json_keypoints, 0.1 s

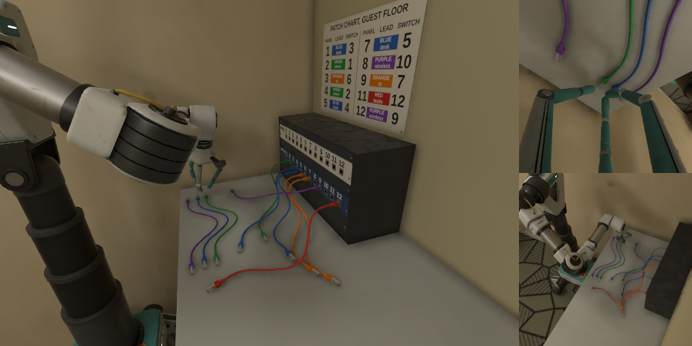R 383 161 865, -14 39 -91, -97 -23 6, 15, tips 0 -29 199, 6 3 200, -6 3 200. Base. Camera 395 -685 1262, 22 89 -40, 96 -27 -6
{"arm": {"points": [400.3, 114.5, 974.4, 400.5, 164.8, 864.0, 366.0, 156.8, 866.0], "thumb": [0.0, -29.1, 199.1], "index": [5.6, 2.6, 199.9], "middle": [-6.3, 3.3, 199.5]}, "base": [0.0, 0.0, 0.000]}

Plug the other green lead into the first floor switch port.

{"arm": {"points": [401.3, 108.7, 956.4, 401.3, 158.9, 846.0, 367.2, 150.9, 848.0], "thumb": [0.0, -29.6, 198.7], "index": [5.3, 3.0, 199.8], "middle": [-5.8, 3.2, 199.3]}}
